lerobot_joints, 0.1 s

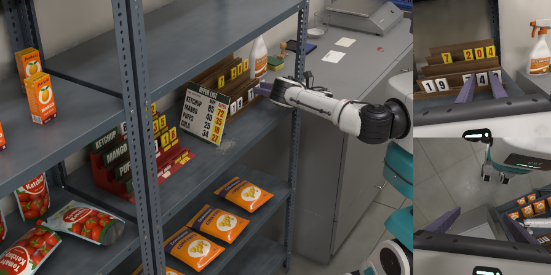R joints 161 29 -118 85 -32 109 -129, 334 -166 346, 0 0 -100, 0 100 0, 128. L joints 89 26 -118 90 7 -94 -61, 684 273 53, 83 55 -9, 55 -83 1, 40. Torso joints 333. Base. Camera -1036 1142 1040, 79 -30 -53, -37 -93 -3
{"right_j1.pos": 161.2, "right_j2.pos": 28.7, "right_j3.pos": -117.8, "right_j4.pos": 85.3, "right_j5.pos": -31.7, "right_j6.pos": 108.6, "right_j7.pos": -129.3, "right_grip.pos": 100, "left_j1.pos": 89.4, "left_j2.pos": 25.8, "left_j3.pos": -118.2, "left_j4.pos": 89.8, "left_j5.pos": 7.5, "left_j6.pos": -94.3, "left_j7.pos": -60.6, "left_grip.pos": 31, "t1.pos": 333.1, "forward.pos": 0.0, "left.pos": 0.0, "turn_left.pos": 0.0}

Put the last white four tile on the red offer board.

{"right_j1.pos": 161.2, "right_j2.pos": 28.7, "right_j3.pos": -117.8, "right_j4.pos": 85.3, "right_j5.pos": -31.7, "right_j6.pos": 108.6, "right_j7.pos": -129.3, "right_grip.pos": 100, "left_j1.pos": 89.4, "left_j2.pos": 26.0, "left_j3.pos": -118.3, "left_j4.pos": 89.8, "left_j5.pos": 7.3, "left_j6.pos": -94.1, "left_j7.pos": -60.6, "left_grip.pos": 31, "t1.pos": 333.1, "forward.pos": 0.3, "left.pos": 0.0, "turn_left.pos": 0.0}
